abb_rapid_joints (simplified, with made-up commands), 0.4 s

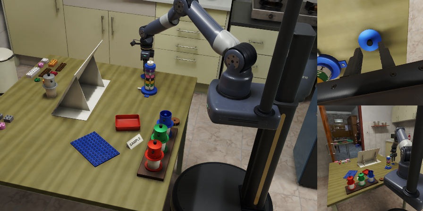R joints 39 71 54 0 54 -38, 521 -371 841, 0 0 -100, -1 -100 0, 34. Torso joints 586. Base. Camera 309 1411 1813, 6 -82 -57, -99 -10 5
MoveAbsJ [38.9,71.4,54.3,0.2,54.5,-38.2], v10, fine, tool0;
g_MoveTo 33.8;
Set_torso [585.7];
Set_base [0.0,0.0,0.0];

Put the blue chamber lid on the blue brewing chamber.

MoveAbsJ [38.8,71.1,54.9,0.2,54.1,-38.2], v10, fine, tool0;
Set_base [0.0,-0.1,0.0];
